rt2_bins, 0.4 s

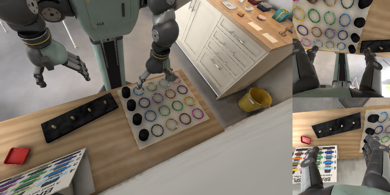R 417 -249 324, 0 0 -100, 0 100 0, 122, tips 0 -71 145, 23 69 147, 0 69 147, -23 69 147. L 489 71 250, 0 0 -100, 3 -100 0, 122, tips 0 71 145, 23 -101 131, 0 -69 147, -23 -101 131. Base. Camera 780 -141 713, -42 28 -86, 40 91 9

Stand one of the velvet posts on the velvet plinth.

0 128 128 128 128 128 128 65 128 136 128 128 117 128 128 117 128 128 117 128 160 187 123 126 127 165 65 128 120 128 128 128 128 128 139 128 128 128 128 128 128 128
